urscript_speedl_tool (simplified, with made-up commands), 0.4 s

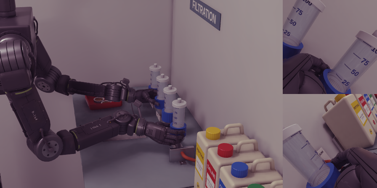R 127 746 1366, 87 22 44, 45 0 -89, 53, tips 12 6 104, 18 71 105, 4 72 105, -11 71 102, -23 68 91. L 81 744 1605, 78 21 -59, -60 0 -80, 53, tips 13 -7 105, 18 -72 105, 3 -73 105, -10 -73 102, -23 -69 92. Base. Camera 846, 0 41 91, 100 0 0

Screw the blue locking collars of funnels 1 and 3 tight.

right: speedl(in_tool([-0.001, 0.000, -0.004, 0.00, 0.00, 0.00]), a=5)
right: rq_move(69)
right: set_thumb([-0.006, -0.056, 0.004])
right: set_index([0.002, 0.033, 0.002])
right: set_middle([0.000, 0.021, 0.003])
right: set_ring([0.000, 0.013, 0.001])
right: set_little([0.000, 0.008, 0.000])
left: speedl(in_tool([-0.001, -0.001, -0.008, 0.00, 0.00, 0.00]), a=5)
left: rq_move(70)
left: set_thumb([0.000, 0.053, 0.005])
left: set_index([0.000, -0.031, 0.001])
left: set_middle([0.000, -0.021, 0.000])
left: set_ring([0.000, -0.014, 0.000])
left: set_little([0.000, -0.008, 0.000])
set_base([0.000, 0.000, 0.000])
